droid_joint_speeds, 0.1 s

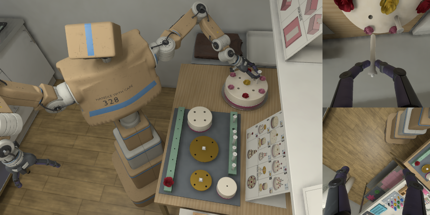R joints -7 146 16 101 -76 54 31, 307 -432 486, 0 0 -100, 0 100 0, 126, tips 0 -74 146, 0 74 147. L joints 76 120 -110 114 -12 -40 22, 220 750 249, 45 66 -60, -79 61 8, 9, tips 0 4 146, 0 -21 146. Torso joints 575. Base. Camera 863 -104 1322, -55 20 -81, 48 87 -11

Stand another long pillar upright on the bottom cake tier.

[0.00, 0.00, 0.00, 0.00, 0.00, 0.00, 0.00, 0.00, 0.000, 0.000, 0.000, 0.000, 0.000, 0.000, 0.11, -0.08, -0.26, -0.08, 0.21, -0.04, 0.14, 1.00, 0.000, 0.000, 0.000, 0.000, 0.000, 0.000, 0.000, 0.000, 0.000, 0.00]
